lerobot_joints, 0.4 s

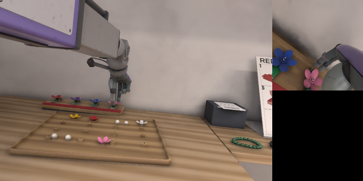R joints 1 85 205 7 -44 -11, 855 12 48, 7 0 -100, 99 11 7, 50, tips 15 15 122, 24 80 123, 6 80 123, -8 31 78, -18 32 70. Torso joints 627. Base. Camera 77 -215 225, 97 18 -16, 20 -98 9
{"j1.pos": 1.4, "j2.pos": 84.5, "j3.pos": 205.2, "j4.pos": 7.2, "j5.pos": -44.2, "j6.pos": -11.3, "grip.pos": 54, "thumb_x.pos": 14.7, "thumb_y.pos": 14.7, "thumb_z.pos": 121.5, "index_x.pos": 23.6, "index_y.pos": 80.1, "index_z.pos": 123.3, "middle_x.pos": 6.2, "middle_y.pos": 80.0, "middle_z.pos": 123.0, "ring_x.pos": -8.3, "ring_y.pos": 30.8, "ring_z.pos": 78.0, "little_x.pos": -18.2, "little_y.pos": 32.4, "little_z.pos": 70.1, "t1.pos": 627.3, "forward.pos": 0.0, "left.pos": 0.0, "turn_left.pos": 0.0}

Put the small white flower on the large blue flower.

{"j1.pos": 1.5, "j2.pos": 86.0, "j3.pos": 200.5, "j4.pos": 6.6, "j5.pos": -45.7, "j6.pos": -10.5, "grip.pos": 54, "thumb_x.pos": 14.6, "thumb_y.pos": 14.5, "thumb_z.pos": 121.5, "index_x.pos": 23.6, "index_y.pos": 80.2, "index_z.pos": 123.3, "middle_x.pos": 6.1, "middle_y.pos": 80.1, "middle_z.pos": 122.9, "ring_x.pos": -8.3, "ring_y.pos": 30.7, "ring_z.pos": 77.7, "little_x.pos": -18.0, "little_y.pos": 32.7, "little_z.pos": 70.5, "t1.pos": 627.3, "forward.pos": -0.1, "left.pos": 0.0, "turn_left.pos": 0.0}
